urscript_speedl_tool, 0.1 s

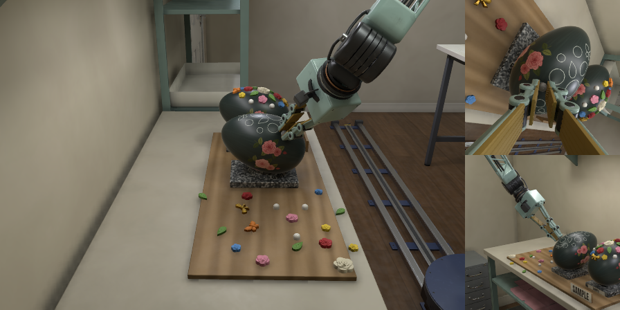R 143 399 992, -30 71 64, -30 -71 64, 14. Base. Camera 1446, 0 43 90, 100 1 0

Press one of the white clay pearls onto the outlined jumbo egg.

speedl(in_tool([-0.004, -0.005, -0.020, 0.00, 0.00, 0.00]), a=5)
rq_move(249)
set_base([0.000, 0.000, 0.00])
